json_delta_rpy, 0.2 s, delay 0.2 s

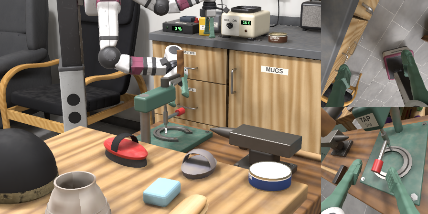R 267 -547 851, -7 -85 -52, -64 44 -63, 50. L 562 212 928, 0 0 -100, 0 -100 0, 100. Camera -47 -2283 1395, 13 94 -31, 99 -15 -3

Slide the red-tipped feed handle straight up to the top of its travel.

{"right": {"position": {"x": -0.5, "y": -18.4, "z": -16.4}, "rotation": {"roll": 0.6, "pitch": -1.6, "yaw": -0.9}, "grip": 0.44}}
